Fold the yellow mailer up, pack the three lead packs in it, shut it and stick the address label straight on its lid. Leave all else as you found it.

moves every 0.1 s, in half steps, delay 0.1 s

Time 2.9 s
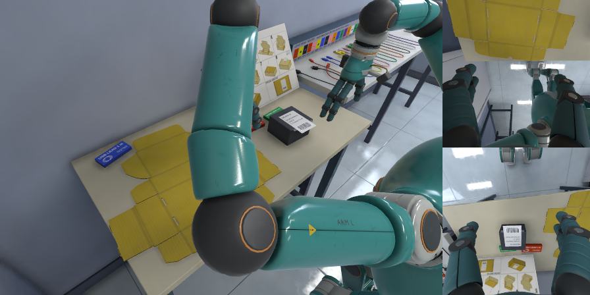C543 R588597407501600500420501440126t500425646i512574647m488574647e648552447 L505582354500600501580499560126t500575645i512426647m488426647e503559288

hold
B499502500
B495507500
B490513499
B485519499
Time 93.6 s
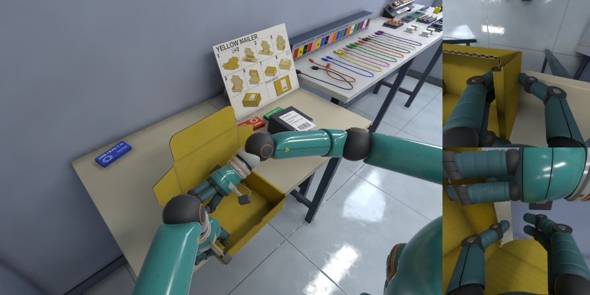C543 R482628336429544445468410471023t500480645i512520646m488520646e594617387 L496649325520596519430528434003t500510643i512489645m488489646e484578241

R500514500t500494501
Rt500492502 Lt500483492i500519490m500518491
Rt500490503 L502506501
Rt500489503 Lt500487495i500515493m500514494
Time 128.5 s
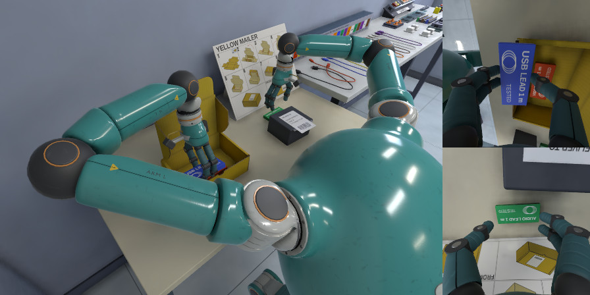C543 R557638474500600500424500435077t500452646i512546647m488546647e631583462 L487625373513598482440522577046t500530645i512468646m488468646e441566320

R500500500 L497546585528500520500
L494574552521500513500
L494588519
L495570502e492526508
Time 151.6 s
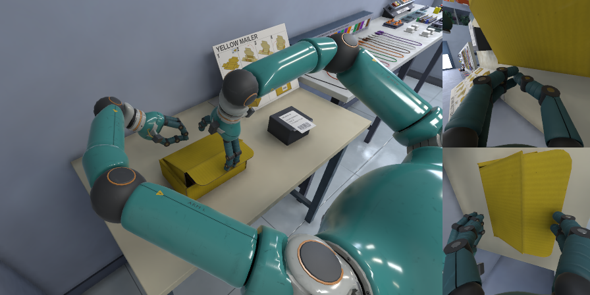C543 R496613382480595526559533426120t500431646i512568647m488568647e571559406 L469627408569564534443577471000t500504644i512496646m488494646e457583318

R492470510475502481500 L508576518
R506480490476500479500 L507552503
R520488474477500482500
R517494481487500490500 L500500500
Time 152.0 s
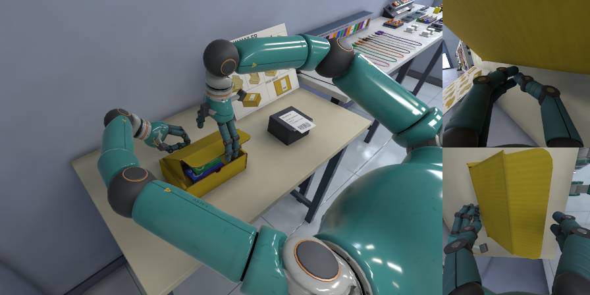C543 R496607381495600506562508422120t500431646i512568647m488568647e568561404 L469639412569564534443577471000t500504644i512496646m488494646e459591325

R507498494
Lt500498499i500503499
hold
R497504503
R488518514497500497500 L501500498t500498500
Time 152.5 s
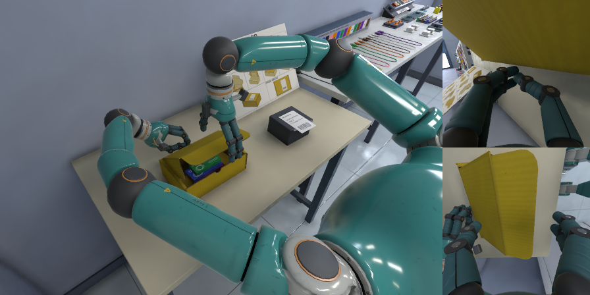C543 R498607379498600503563504422120t500431646i512568647m488568647e567562404 L469639412569564534443577471000t500504644i512496646m488494646e459591325

R476530527493500495500 L503500497i500502500
R475528529496500498500 Li500502499
R482520523504500502500 L501498498t500499499i500502499
R486514518508500506500 Lt500500499i500501499
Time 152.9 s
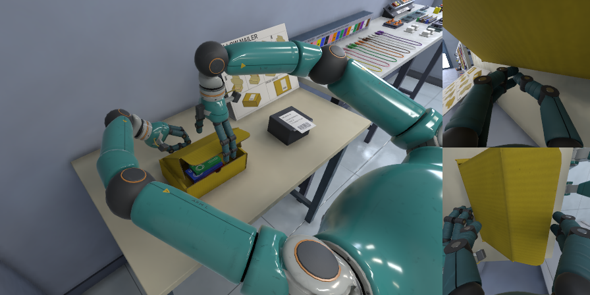C543 R494612384500600500563500422120t500431646i512568647m488568647e565566403 L470639411569564534443577471000t500504645i512496647m488494646e459591324

R487516516511500509500 Lt500499499i500502499
R484524522511500509500
R480532526511500509500 L503502499500500500500
R478538532513500510500i500496502m500496502
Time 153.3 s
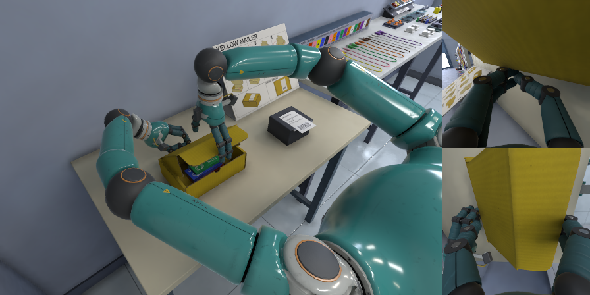C543 R491615387495600507563509423123t500431646i512571645m488571645e565567404 L470638411569564535443577471000t500504644i512496646m488494646e459591324

R475538535514500512500i500495502m500495502
R475530535514500512500i500494502m500494502
R475522533516500513500i500494502m500494502
R476514531518500514500i500494502
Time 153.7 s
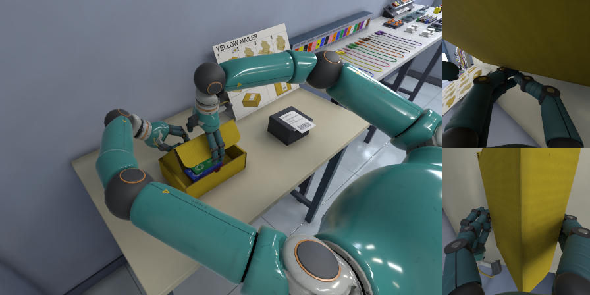C543 R485622394487598516562521424122t500431646i512570646m488570646e564570405 L470638411568564535443577471000t500504644i512496646m488494646e459591323

R477508529516500513500
R485502520510500508500
hold
hold
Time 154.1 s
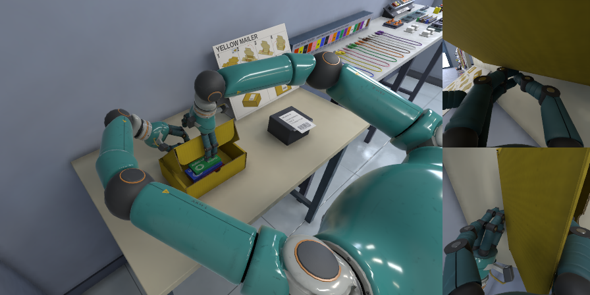C543 R481624400479594526559533427119t500431646i512567647m488567647e565570405 L470638411568564535443577471000t500504644i512496646m488494646e459591323

hold
R510498487501500503500t500507500i500501500m500501500
R522494474503500503500t500511500
R526490470t500510499
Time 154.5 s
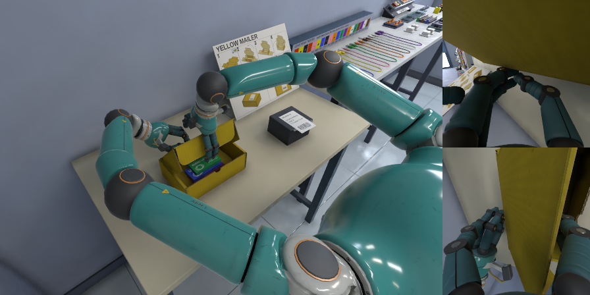C543 R482624398478594527559535427115t500435646i512567647m488567647e565570406 L470638411568564535443577471000t500504644i512496646m488494646e459591323

R524490469502500501500t500508500i500501500m500501500
R524490469502500501500t500505500
R524490469504500502500t500504500 L500500500
R523488471t500503500i500501500
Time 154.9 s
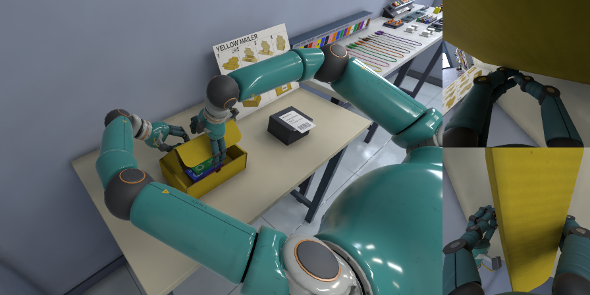C543 R488622391477593529558537428107t500445646i512569647m488569647e568566407 L470638411569564535443577471000t500504644i512496646m488494646e459591323

R523486471501500503500t500503500
R523486471503500503500
R523484471t500502500
R523484471504500502500t500502500e508476492
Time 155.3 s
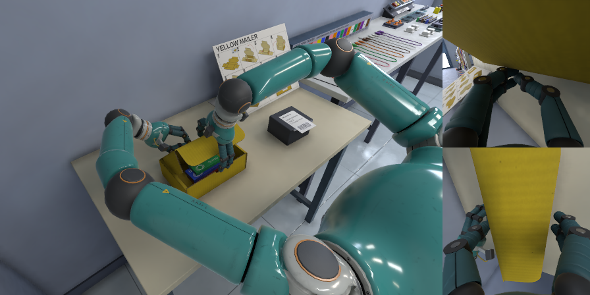C543 R493619385475592531557540429105t500448646i512570647m488569647e570562407 L470638411569564535443577471000t500504644i512496646m488494646e459591323

R522482472e508474490
R518476477
R513468484496500498500t500496501i500495501m500495501
R508464490495500496500t500507501i500487503m500487503 L500500500
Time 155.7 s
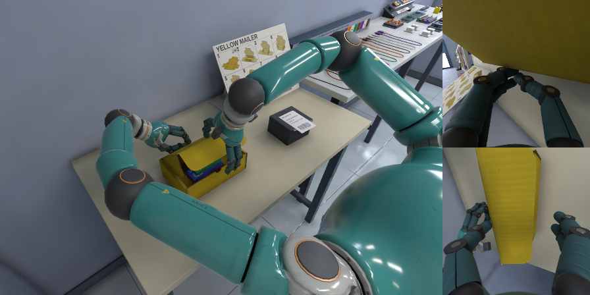C543 R497614379474591532557541429103t500449646i512570647m488569647e571558406 L470638411569564535443577471000t500504644i512496646m488494646e459591323

R505464493495500496500t500519500i500479504m500479504
R502478496497500497500t500497499i500498498m500498498
Rt500495499i500497497m500498497
R500500500t500494499i500498497m500499497
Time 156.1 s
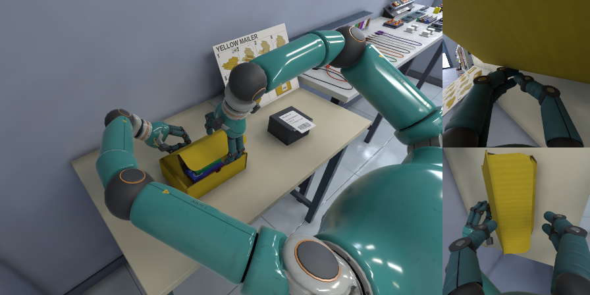C543 R498608378476593529558538428084t500454646i512556649m488555649e572555405 L470638411569564535443577471000t500504644i512496646m488494646e459591323

Rt500502499i500492499m500492499
Rt500507500i500489500m500489500
Rt500508500i500488500m500489500
Rt500505500i500489500m500489500
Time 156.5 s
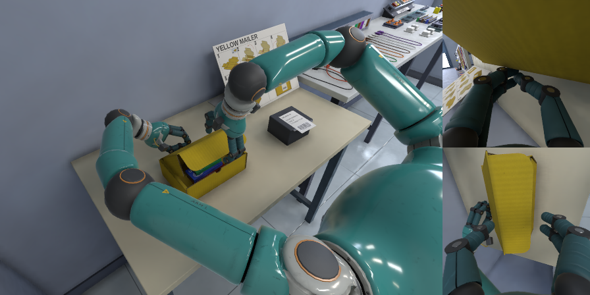C543 R498608378477593529558538428075t500456646i512547647m488547647e572555404 L470638411569564535443577471000t500504644i512496646m488494646e459591323

Rt500503500i500495500m500495500
Rt500498500i500499500m500499500
Rt500508499i500489499m500489499
R496502505494500498500t500502500i500499500m500499500
R485504520485500489500i500499500m500499500 L499500502
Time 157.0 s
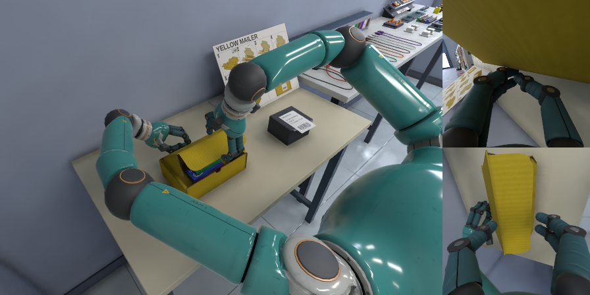C543 R498608378477593529558538428062t500460646i512538647m488538647e572555404 L470638411569564535443577471000t500504644i512496646m488494646e459591323

R478508532479498483500i500503500m500503500 L497500503500498500500
R480520528
R486530518498500499500
R494532508508500506500
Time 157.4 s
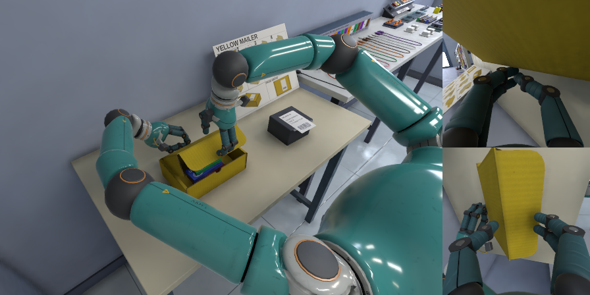C543 R495610383485597519561524425060t500461646i512538647m488538647e570560406 L469639412568564535443577470000t500504644i512496646m488494646e459591323

R496532505510500508500
R494532508505500504500
R490530513497500497500m500499500
R486526518489500491500
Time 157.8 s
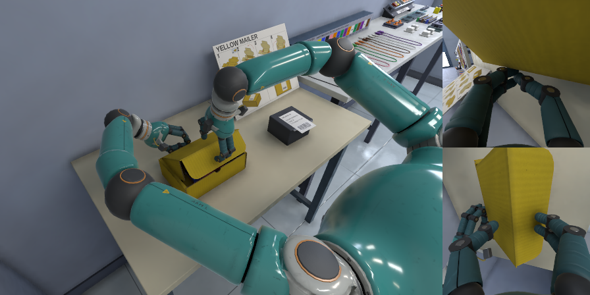C543 R493617385481595523560530426061t500461646i512539647m488539647e570563407 L469638411568564535443577471000t500504644i512496646m488494646e459591323

R485526520485500489500i500499500
R485526520486500488500m500498500
R488526512490500492500i500498500
R498526499501500503500m500497500
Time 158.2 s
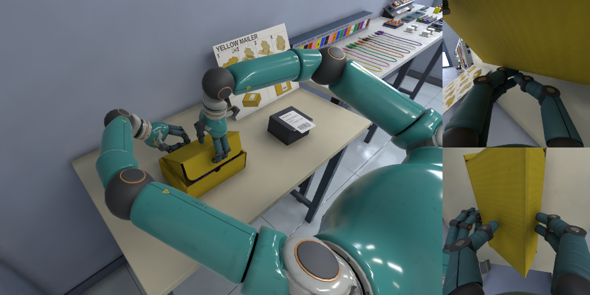C543 R491623389489599513562517424062t500461646i512540646m488540647e566569407 L469638412568564535443577470000t500504644i512496646m488494646e459591323

R508524490510500508500i500497500
R515520485507500505500m500496500
R514516482500500500500i500498500m500498500
R509510489t500506499i500498500m500498500
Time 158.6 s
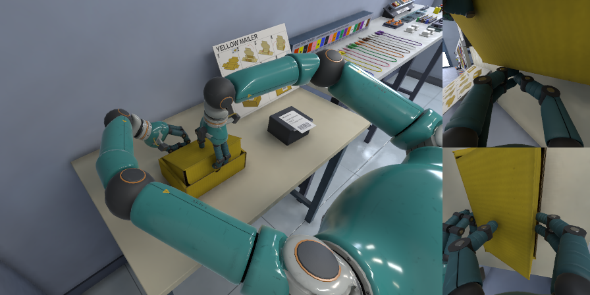C543 R492628387487598516562520424064t500458646i512539647m488539647e567570408 L469638411568564535443577471000t500504644i512496646m488494646e459591323

Rt500509499i500496500m500496500
L500500500
Rt500509499i500495499m500495499
R501502498498500499500
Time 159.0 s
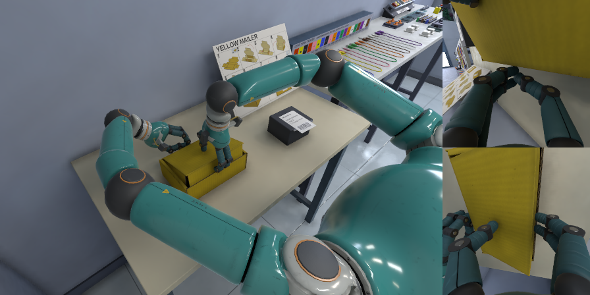C543 R493629386487598515562520424060t500461645i512538647m488538647e567570409 L469638411568564535443577471000t500504644i512496646m488494646e459591323

R499504497495500496500t500502500i500500499m500500499
R500508496492500492500t500493500i500507500m500508500
R503510493490500492500t500489500i500511500m500511500
R506512492490500492500t500488500 L494488500
